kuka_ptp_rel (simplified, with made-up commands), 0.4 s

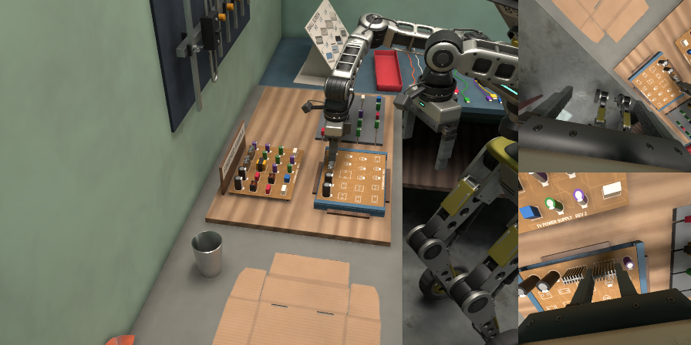R joints 101 35 -109 86 -80 78 -100, 502 -180 75, 0 0 -100, -52 -85 0, 36. L joints 134 27 -119 70 -52 98 -144, 490 191 326, 0 0 -100, 0 -100 0, 110. Torso joints 342. Base. Camera 1054 882 905, -23 -76 -60, -95 32 -3

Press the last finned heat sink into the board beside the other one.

R: PTP_REL {A1 -0.65, A2 -0.11, A3 -0.17, A4 -0.13, A5 -0.42, A6 -0.59, A7 0.04}
R: GRIP(0.0)
L: PTP_REL {A1 -0.02, A2 -0.06, A3 0.01, A4 -0.06, A5 0.00, A6 0.02, A7 0.00}
